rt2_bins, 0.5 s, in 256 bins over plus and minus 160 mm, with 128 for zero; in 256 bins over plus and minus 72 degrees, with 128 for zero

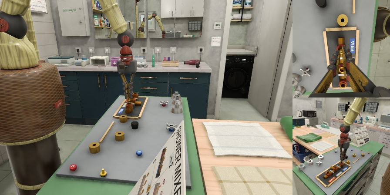R 546 95 996, 1 -1 -100, -100 -1 -1, 5. Base. Camera 778 -817 1307, -14 93 -33, 99 14 -2

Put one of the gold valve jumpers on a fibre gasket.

0 128 133 123 128 128 128 255 128 128 128
